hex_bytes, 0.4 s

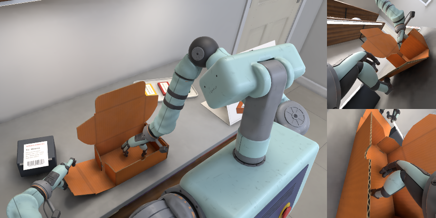R -21 854 751, -1 99 11, -100 0 -4, 50, tips 13 8 104, 18 72 105, 3 70 105. L -224 810 607, 25 74 63, -28 68 -68, 29, tips 16 -11 90, 13 -70 92, 5 -36 62. Base. Camera 1669, 7 63 77, 99 -10 0

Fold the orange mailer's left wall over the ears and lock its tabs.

8038017FF8008008005DB8008008008008008008008008008816CB7DA92F80E80BA077F680F808800800800800800800800800800
